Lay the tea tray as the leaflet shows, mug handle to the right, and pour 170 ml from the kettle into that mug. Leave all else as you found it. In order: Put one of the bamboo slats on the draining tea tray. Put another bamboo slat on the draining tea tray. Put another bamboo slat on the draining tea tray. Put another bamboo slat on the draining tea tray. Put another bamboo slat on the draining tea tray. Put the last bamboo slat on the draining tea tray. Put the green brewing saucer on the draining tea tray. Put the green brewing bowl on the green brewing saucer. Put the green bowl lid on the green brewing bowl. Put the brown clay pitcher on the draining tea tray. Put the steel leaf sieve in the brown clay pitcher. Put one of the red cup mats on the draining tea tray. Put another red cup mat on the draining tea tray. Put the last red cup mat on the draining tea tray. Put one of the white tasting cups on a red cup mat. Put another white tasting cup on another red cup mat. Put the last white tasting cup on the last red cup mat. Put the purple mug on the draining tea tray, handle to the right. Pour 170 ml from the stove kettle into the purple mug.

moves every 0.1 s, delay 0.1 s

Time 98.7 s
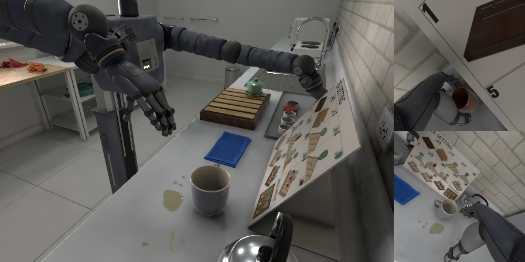C529 R473561371500600500592500461096t515488623i521606624m504606625r487607622l472604602e371500389 L611599443500600500408500540065t515494625i523414626m506414625r490460566l478461559e535550513

Lt500497500m500499500
Li500501500m500502500
L500501500t501492499i500504499m500506499r500500498l501500498
Lt501487499i499507499m500508499r500500497
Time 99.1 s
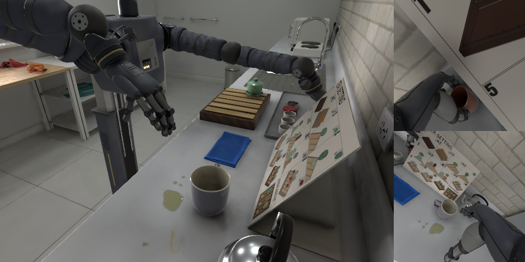C529 R473561371500600500592500461096t515488623i521606624m504606625r487607622l472604602e371500389 L611600443500600500408500540053t515488625i524420626m506419625r490460566l478461559e535550513

Lm500506499l501499497
L500499500t501485498i499509499m500508499r500500497
L500492500r500500497l501500498
L499484502l500500498
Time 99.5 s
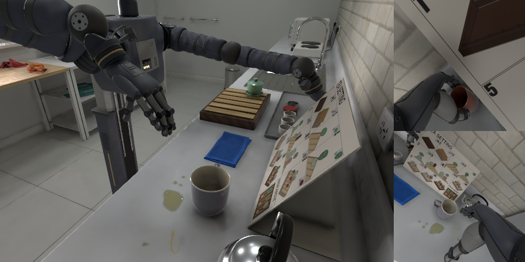C529 R473561371500600500592500461096t515488623i521606624m504606625r487607622l472604602e371500389 L611600443500600500408500540051t515487625i524421625m506421625r490460562l479460556e535550513

L493472511r500500497l500500498
L486465521e519493544
L480473532i499508499r500499497l500499498
L474487540
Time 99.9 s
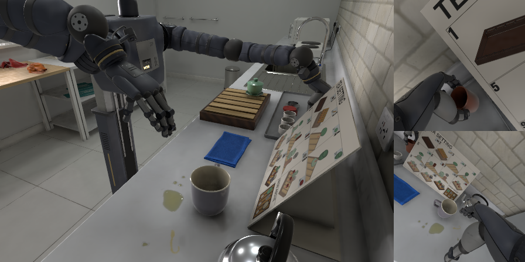C529 R473561371500600500592500461096t515488623i521606624m504606625r487607622l472604602e371500389 L608590447500600500408500540051t515487624i524421625m506421625r490460559l479460554e540548523

L470494545
L466495550r500499498l500499498
L464495553e499504563
L463495554e494500562
